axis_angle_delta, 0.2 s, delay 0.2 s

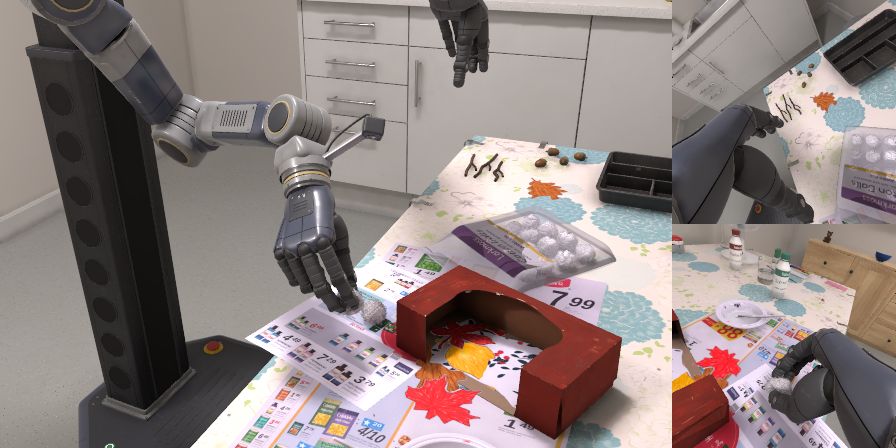R 535 -285 840, 44 -7 -89, 18 -97 17, 12, tips 15 30 124, 23 57 125, 7 58 125, -10 41 64, -22 39 57. L 561 89 1021, 7 -6 -100, 3 -100 6, 96, tips 15 12 123, 21 -106 124, 4 -106 125, -13 -107 122, -28 -104 102. Camera 851 -912 1297, -41 79 -45, 89 45 -3

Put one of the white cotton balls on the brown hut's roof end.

right position: 5.3 6.6 3.0; rotation: -0.03 -0.13 0.99 9.0; gripper: 1.1; thumb: 0.0 0.1 0.0; index: 0.0 0.0 0.0; middle: 0.0 0.0 0.0; ring: 0.0 0.0 0.0; little: 0.0 0.0 0.1
left position: 0.0 0.0 0.0
